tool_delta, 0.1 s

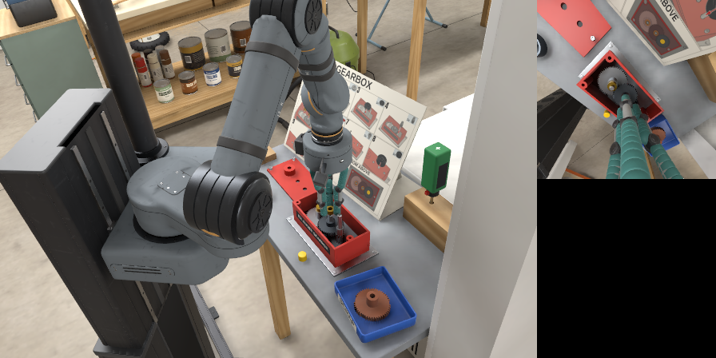R 55 761 787, 0 100 0, 88 0 47, 18. Base. Camera 1722, -7 64 76, 99 11 0

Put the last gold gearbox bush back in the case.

R500500507500500500482 B500500500
